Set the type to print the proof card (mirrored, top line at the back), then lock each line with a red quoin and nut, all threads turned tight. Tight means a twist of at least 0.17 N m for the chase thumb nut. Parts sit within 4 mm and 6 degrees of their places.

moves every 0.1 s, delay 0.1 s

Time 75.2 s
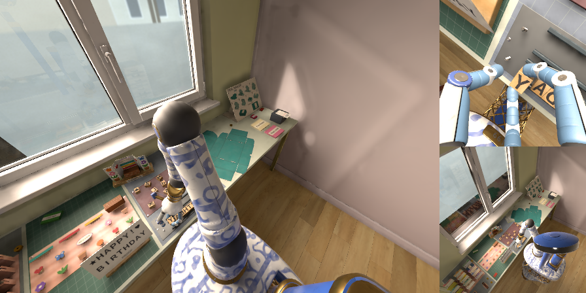C544 R439682311469590469564544563032t500477647i521512647m479512647e476548311 E454544

R500501500
R500503501m506499498
R500505501
R500507500500501500500
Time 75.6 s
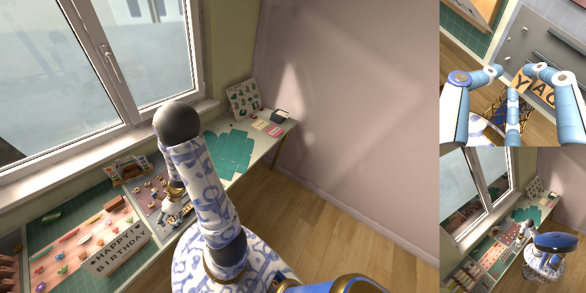C544 R439683311469590469564544563032t500477647i521512647m479513647e475548312 E454544

R501509501
R501509502
R501508502i493499498m506498498
R502507502
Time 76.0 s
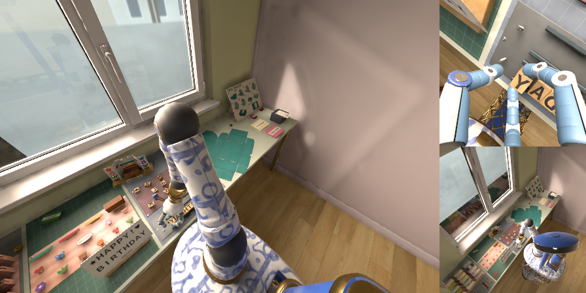C544 R439686312469590469565544563032t500477647i521512647m479512647e474551316 E454544

R502505501
Rt500497500i496500498m504500498
R500501500t500494500i499502498m501502498
Ri500503498m500503498
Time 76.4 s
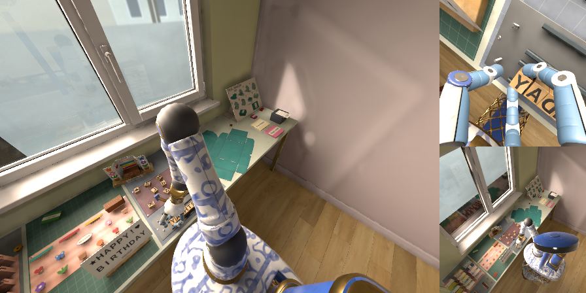C544 R440689312469590469565544563033t500476647i521512647m479512647e474553318 E454544

Ri501503499m500503499
R500499500m499502499
Ri501501500m499501500
Ri502500501m498501500
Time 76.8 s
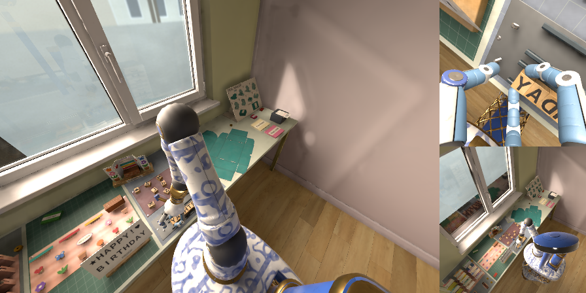C544 R440689312469590469565543563040t500471647i523515645m477515645e474553319 E454544

Ri503500501m498500501
R500499500
R500495500i502500501
R500491500m499499501
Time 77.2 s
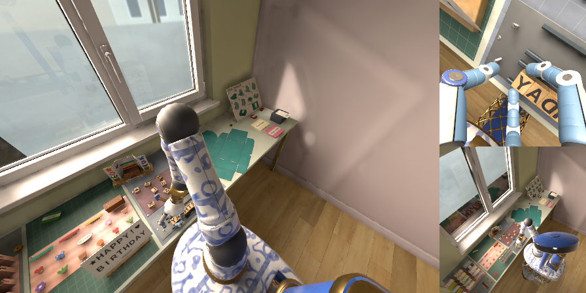C544 R440689312469590469565543563043t500471647i525515646m475515646e474553318 E454544

R499487501
R498486505500499500500
R491489516500497500500
R483494529500495500500
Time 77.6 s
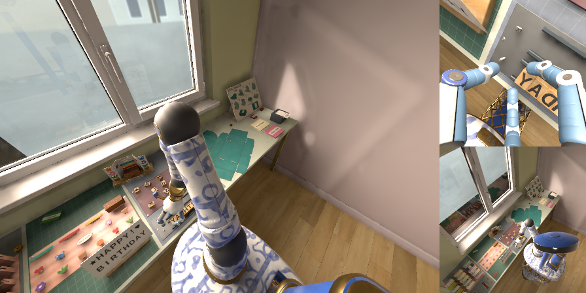C544 R439684313469590469564543563044t500471647i526515647m474515647e475549313 E454544

R476498543500494500500
R471499553500493500500
R468500557500492500500
R467500558500491500500
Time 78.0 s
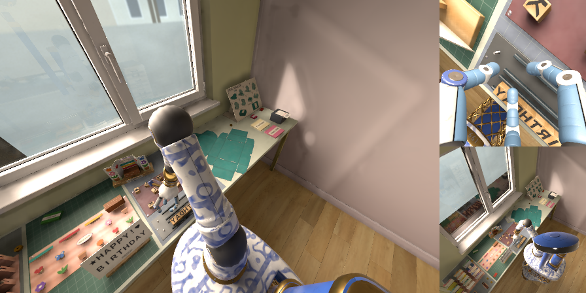C544 R430682331472590466558544569044t500471647i526515647m474515647e469554317 E454544

R468500558501492501500
R468500558501492501500
R468500557501492501500
R470500553501493501500
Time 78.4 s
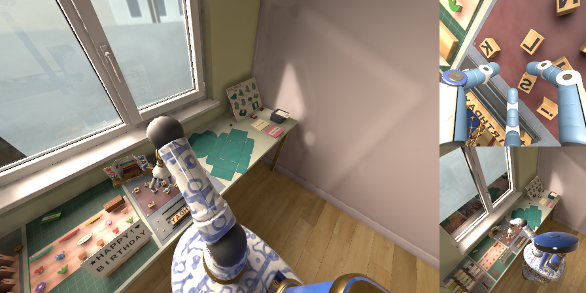C544 R417682356477590463549544576044t500471647i526515647m474515647e460568328 E454544

R476501542500495501500
R484503529500496501500
R491504515
R496504505
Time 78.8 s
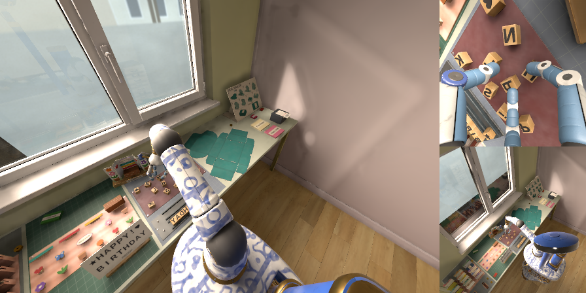C544 R407683374481590460542544580044t500471647i526515647m474515647e455586337 E454544

R499503501501500501500
hold
hold
R500500499
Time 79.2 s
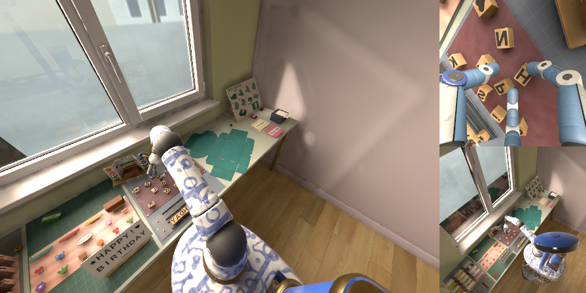C544 R406684376481590461541543580044t500471647i526515647m474515647e455588338 E454544

hold
hold
R500502500
R500504500
R500507500
